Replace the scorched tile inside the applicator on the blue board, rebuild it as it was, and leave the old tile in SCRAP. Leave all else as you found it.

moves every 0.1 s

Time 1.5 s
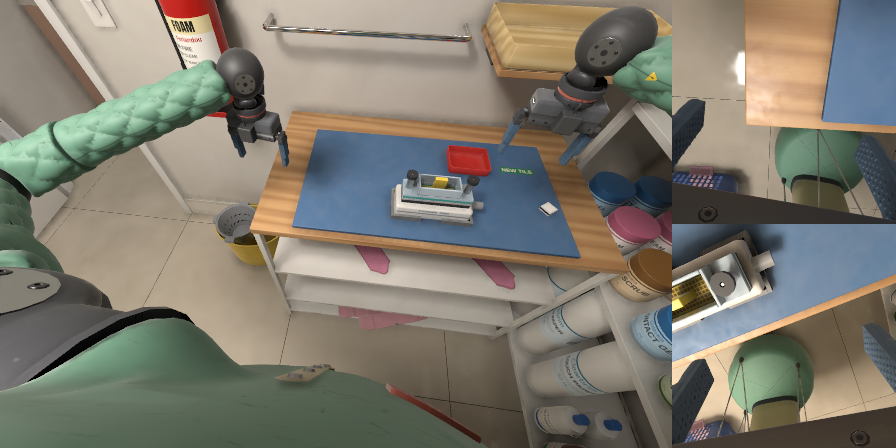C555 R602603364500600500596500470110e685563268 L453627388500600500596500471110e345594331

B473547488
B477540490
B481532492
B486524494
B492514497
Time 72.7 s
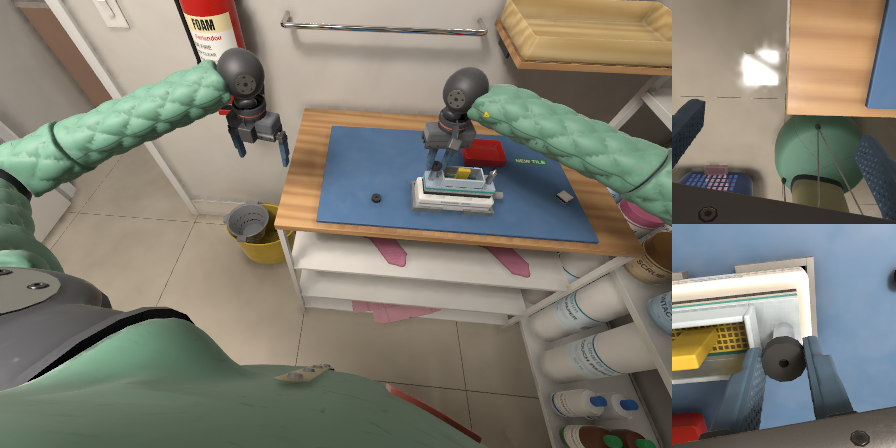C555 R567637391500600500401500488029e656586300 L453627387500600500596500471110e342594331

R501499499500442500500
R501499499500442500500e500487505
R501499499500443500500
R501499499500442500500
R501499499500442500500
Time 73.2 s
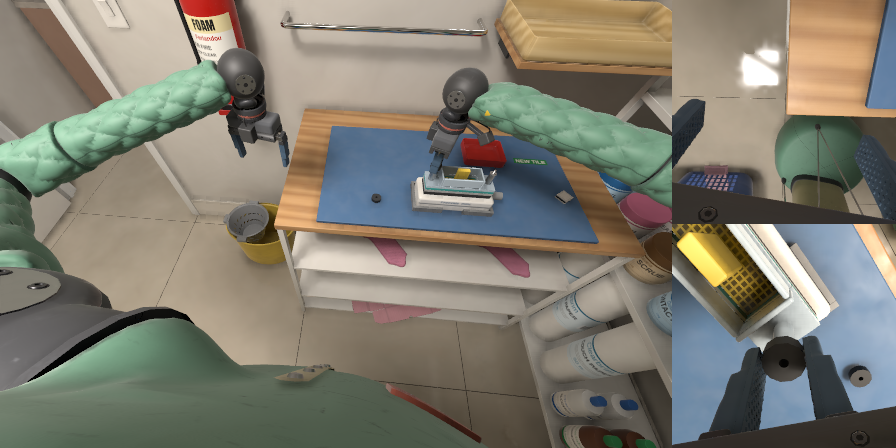C555 R567638391501600500458501409029e657579301 L453627387500600500596500471110e342594331

R501499499500442500500
R501499499499443500500
R501499499499442500500
R501499499500441500500
R501499499500442500500
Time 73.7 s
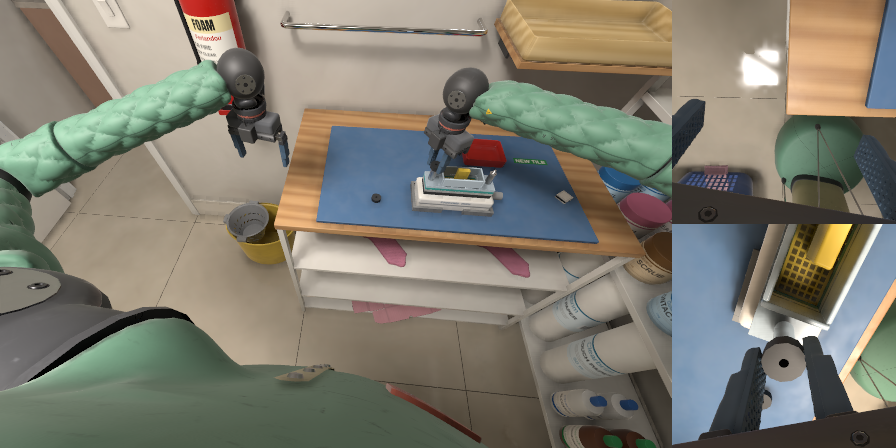C555 R567637391500600501557500418029e657575302 L453627387500600500596500471110e342594331

R501499499500443500500
R501499499500442500500
R501499498500442500500
R501497498500453500500
R501493499500473500500
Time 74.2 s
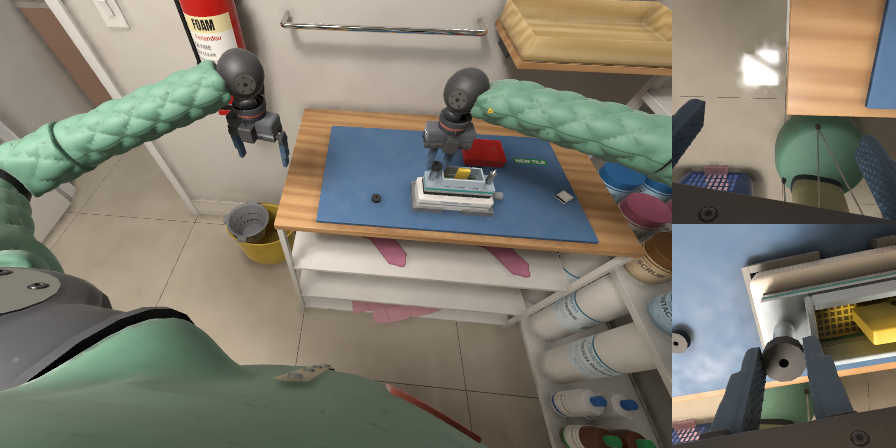C555 R567637390500600500600500500029e658571302 L453627387500600500596500471110e342594330

R501489499e496493506
R500487498
R500489498
hold
R501498499
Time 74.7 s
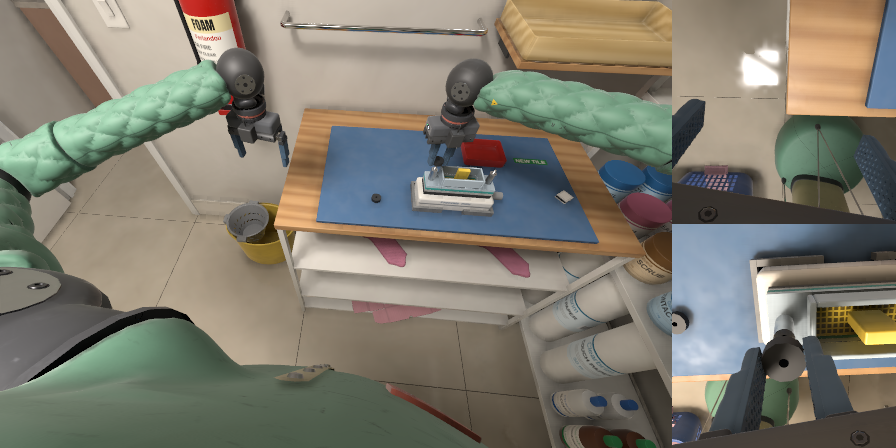C555 R567633390500600500600500508029e658567303 L453627387500600500596500471110e342594330

hold
hold
R495495501500503500500
R488491503500506500500
R475491509500511500500
R463497514500515500500
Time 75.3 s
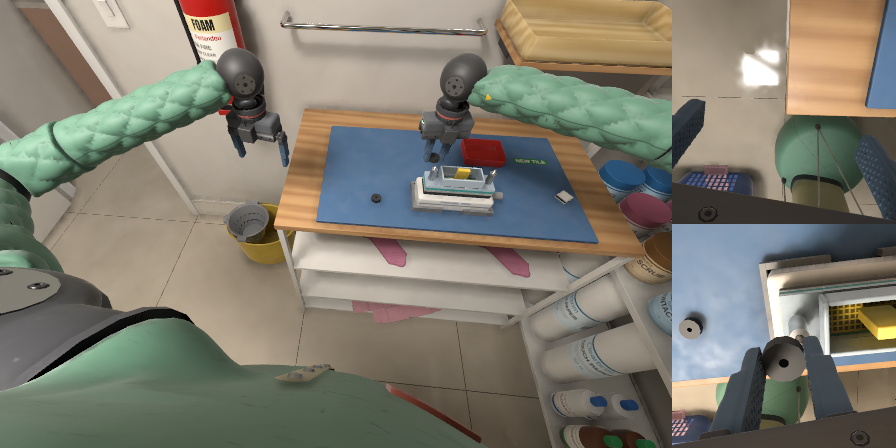C555 R562631393500600500600500499029e654567307 L453627387500600500596500471110e342594331

R457509518500519500500
R457521519501521500500
R462532519501522500500
R466537518501522500500
R467540517500523500500
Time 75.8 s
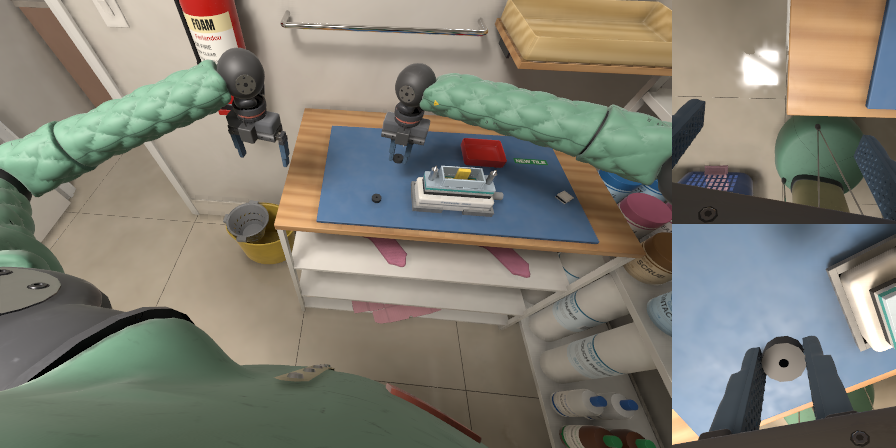C555 R542643402500600500593500463029e637576320 L453627387500600500596500471110e343594330

R468538518501522500500
R467539518501522500500
R470536516501520500500
R478532510501517500500
R489526505501512500500
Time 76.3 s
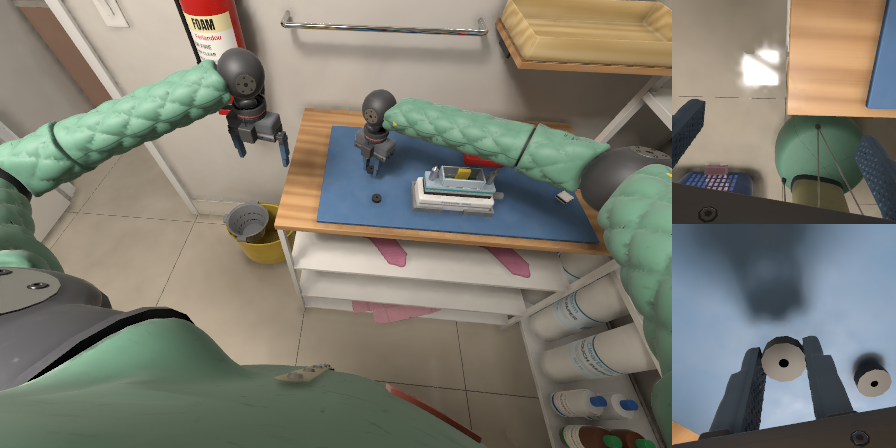C555 R526663411501600500574499433029e620588328 L453627387500600500596500471110e343594330

R497520501501507501500
R500514499
R500507499500500500500
hold
hold
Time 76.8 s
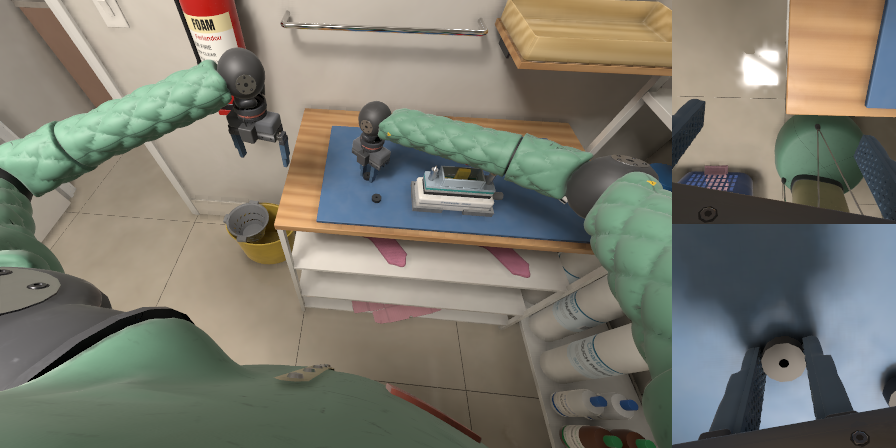C555 R525669412500600500570500428029e617592328 L453627387500600500596500471110e343594330

hold
R501499499500500500515
hold
hold
hold
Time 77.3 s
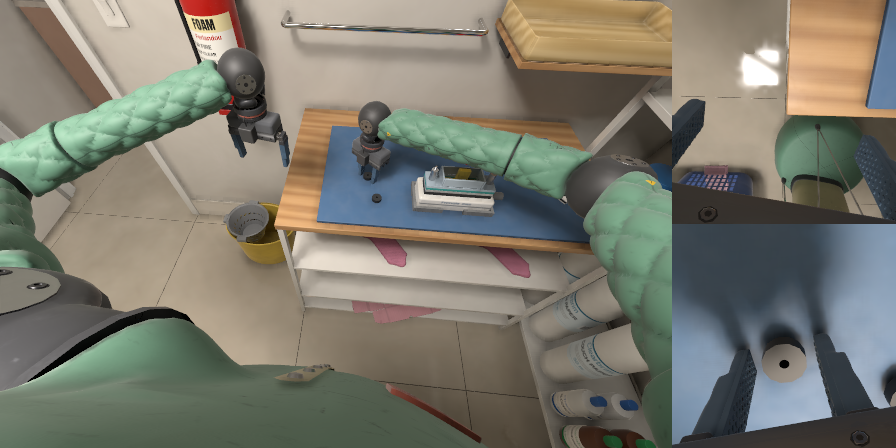C555 R525670412501600500570499428044e617592328 L453627387500600500596500471110e343594330

R501497499
R500490499
R501482498
R506476497500503500500
R512474495500507500533
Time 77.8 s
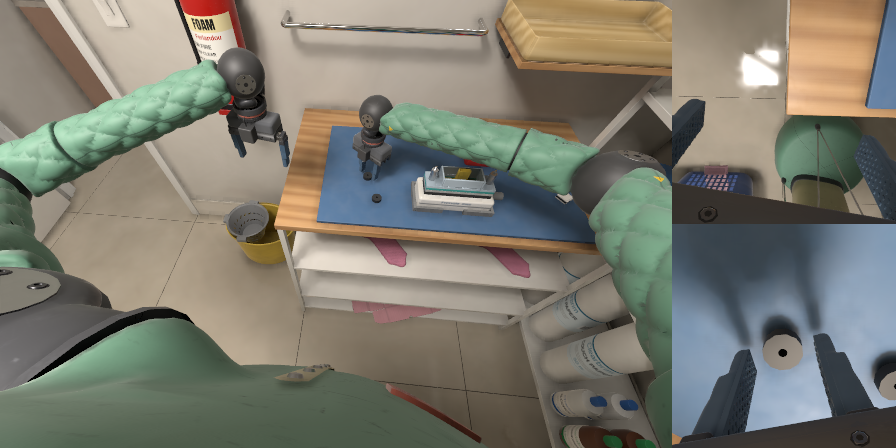C555 R526664412501600500569499427044e619589328 L453627387500600500596500471110e343594330

R521467493500512501500
R528460490500515501500
R532456487500516500500
R534456485500517500500
R537457484500518500500
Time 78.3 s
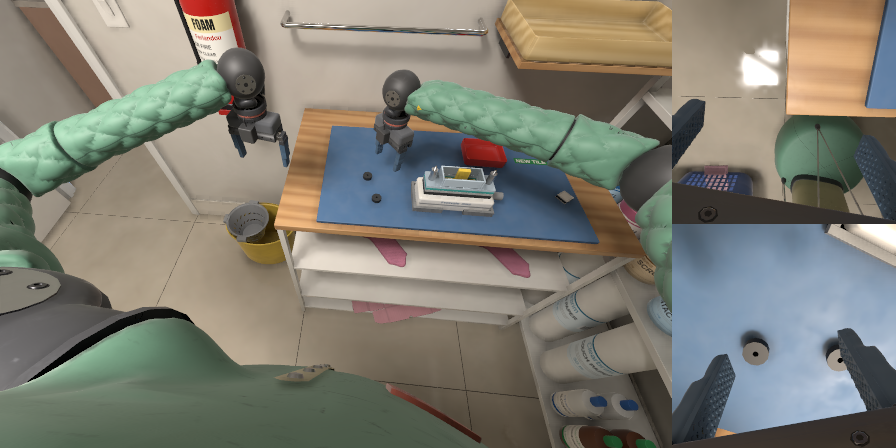C555 R539645407500600500548500412077e633581322 L453627387500600500596500471110e343594330

R539461482500518500500
R543467480500517499500
R547474478499517500500
R550483478499517500500
R553491478500518500500
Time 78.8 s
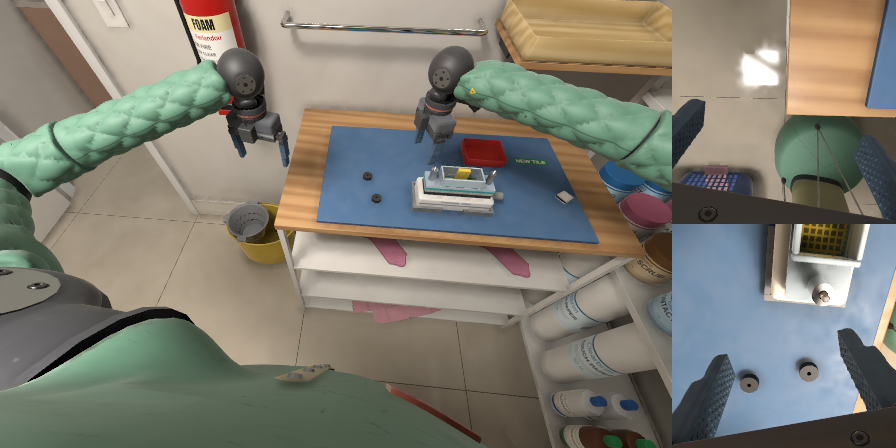C555 R561630397500600500519500402077e652574308 L453627387500600500596500471110e342594330

R553498480500517500500
R552501481500517500500
R544503485499514500500
R533504489500511500500
R519507493500506500500
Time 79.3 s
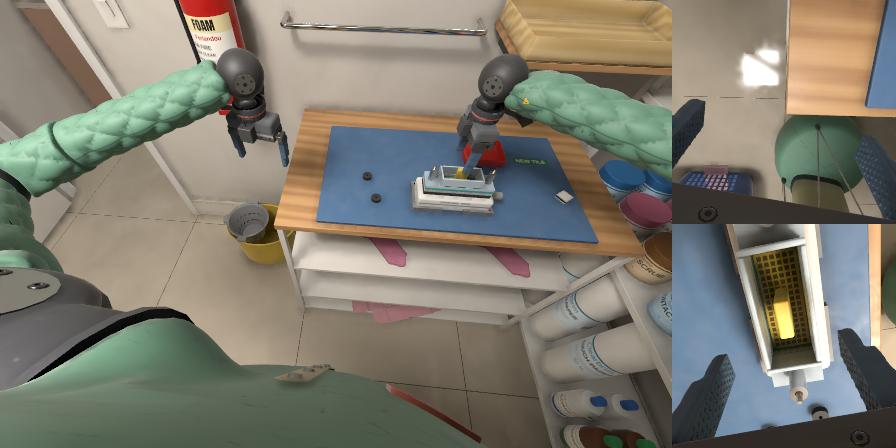C555 R584631389500600500492500400077e665574292 L453627387500600500596500471110e342594331

R509509496500503500500
R503507498
R501502499
hold
hold
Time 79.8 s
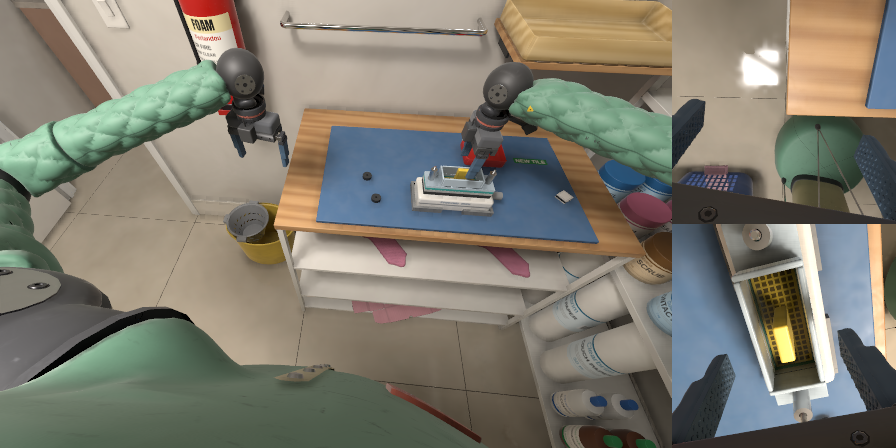C555 R586634389500600500490500401077e666575290 L453627387500600500596500471110e342594330

hold
R500508499
R500518499
R501527498
R501529499
R501530499
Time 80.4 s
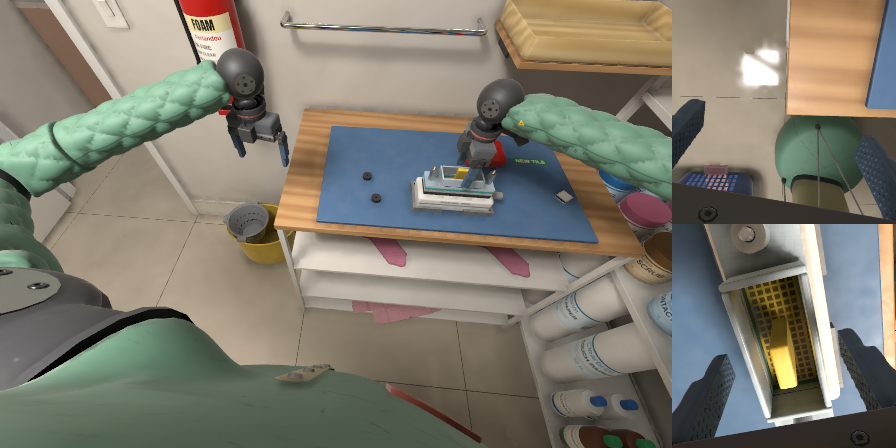C555 R586642389500600500490500401077e665580290 L453627387500600500596500471110e342594330

R501529499
R501525498
R500519498
R500511499
R500505498
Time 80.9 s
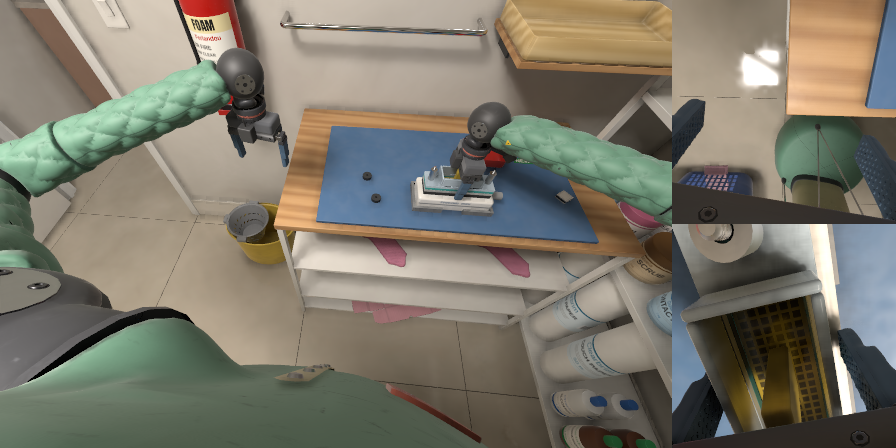C555 R586656389500600500490500401077e664585289 L453627387500600500596500471110e342594330

R501501499
R501499499500500500470
hold
hold
hold
